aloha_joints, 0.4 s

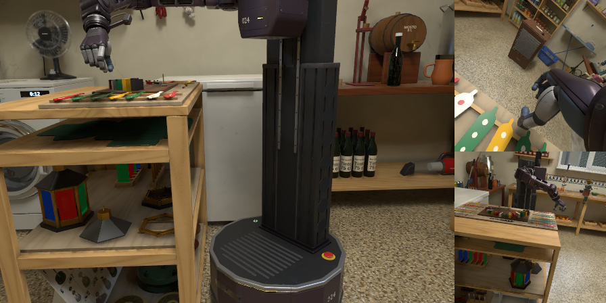R joints 92 42 -107 86 113 -41 -21, 548 -97 919, -11 7 -99, 57 82 0, 25, tips 14 13 91, 13 65 92, 5 36 62, -8 33 56, -18 33 50. Torso joints 653. Base. Camera 879 758 944, -62 -74 -27, -76 65 -2
[1.608, 0.727, -1.876, 1.492, 1.978, -0.709, -0.361, 0.31, 0.014, 0.013, 0.091, 0.013, 0.065, 0.092, 0.005, 0.036, 0.062, -0.008, 0.033, 0.056, -0.018, 0.033, 0.050, 0.653, 0.000, 0.000, 0.000]

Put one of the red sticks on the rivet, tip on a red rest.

[1.543, 0.727, -1.754, 1.540, 2.185, -1.078, -0.992, 0.30, 0.014, 0.014, 0.091, 0.013, 0.065, 0.092, 0.005, 0.037, 0.062, -0.008, 0.034, 0.055, -0.018, 0.033, 0.049, 0.648, 0.000, 0.000, 0.000]
